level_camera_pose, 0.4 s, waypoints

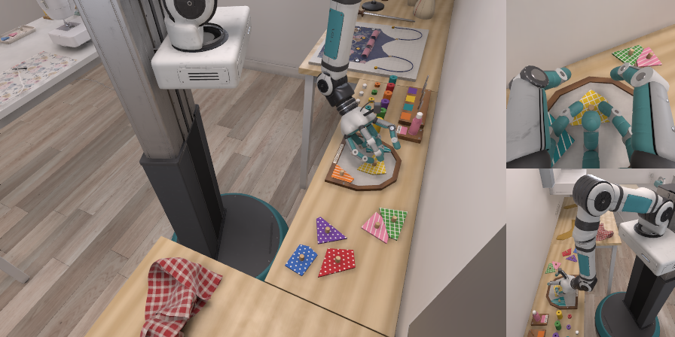R 309 664 643, 47 60 -65, -76 65 5, 51, tips 0 -59 146, 57 -18 147, 12 17 147, 13 -17 93, -19 -6 146. Base. Camera 714, -6 73 68, 100 8 0
R577666411547560435424565505051t500500500i500500500m500500500r500500500l500500500 B500500500

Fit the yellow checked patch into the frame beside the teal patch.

R577671410i499500500
